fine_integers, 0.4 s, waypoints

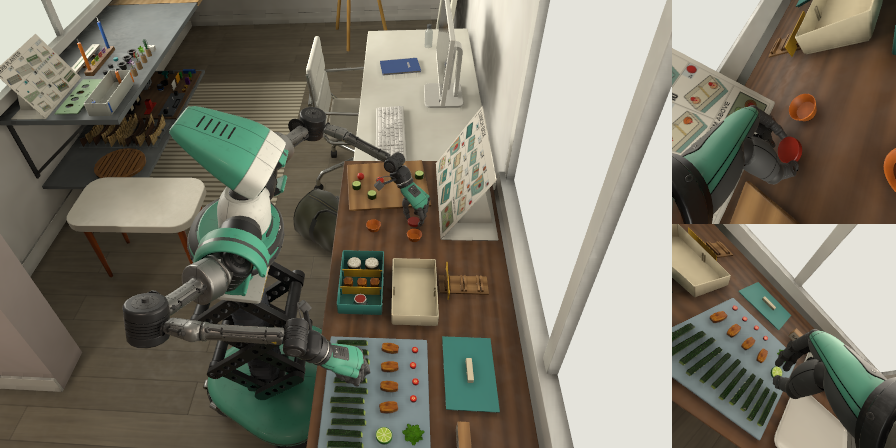R 371 -456 1056, 0 0 -100, 98 17 -1, 13, tips 15 33 125, 24 61 125, 6 61 125, -10 40 66, -21 39 59. L 538 276 876, 1 1 -100, -77 64 0, 24, tips 15 -18 124, 15 -71 125, 7 -44 71, -10 -40 63, -21 -39 57. Base. Camera 486 -1142 2214, -12 72 -69, 99 9 -7
37142,-45643,105638,-20173,-24071,93,1269,1504,3317,12482,2362,6059,12548,619,6112,12533,-963,4030,6560,-2140,3939,5924,53769,27603,87597,-13181,28319,114,2437,1492,-1803,12420,1496,-7076,12512,652,-4404,7059,-967,-3984,6278,-2053,-3893,5701,0,0,0

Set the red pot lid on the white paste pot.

37131,-45651,105639,-20174,-24071,94,1301,1503,3297,12486,2364,6053,12548,617,6105,12535,-964,4039,6527,-2122,3938,5927,53701,27542,88364,-13180,28320,114,937,1586,-2959,12237,1597,-6131,12311,654,-4409,6549,-955,-3975,5778,-2047,-3903,5310,-6,-6,-1
